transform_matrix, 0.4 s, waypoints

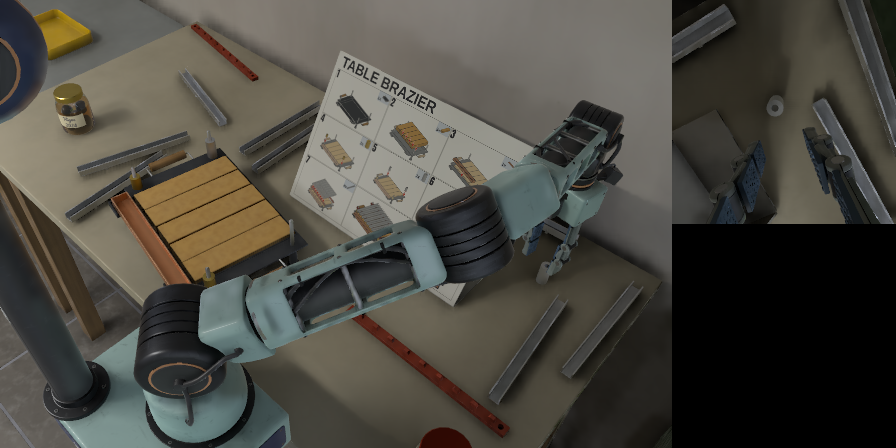R 645 -191 104, -2 1 -100, -19 -98 0, 45. Base. Camera -160 -428 963, 51 47 -72, 68 -73 1
matrix: 0.981 -0.191 -0.018 0.645 -0.191 -0.982 0.006 -0.191 -0.019 -0.003 -1.000 0.104; gripper: 0.045
base: 0.000 0.000 0.000

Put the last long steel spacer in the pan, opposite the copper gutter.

matrix: 0.980 -0.197 0.001 0.680 -0.197 -0.980 0.000 -0.196 0.001 -0.001 -1.000 0.084
